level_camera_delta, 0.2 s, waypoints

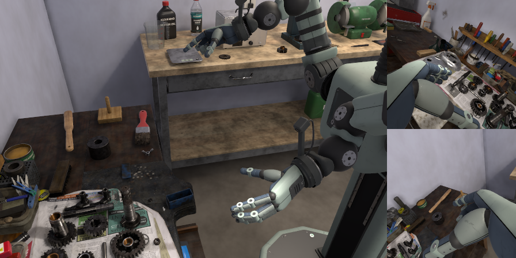R 6 277 765, -68 46 -57, -57 16 81, 61, tips 13 -11 103, 13 89 104, 5 37 63, -9 34 56. L 90 426 409, -90 33 29, 28 -10 96, 81, tips 13 10 103, 18 -89 104, 3 -89 105, -11 -90 102. Camera 630, 0 57 82, 100 1 0

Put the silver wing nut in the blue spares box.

R498501499500499500497t500502501i500497501m500500500r501500499 L500500500500500500500
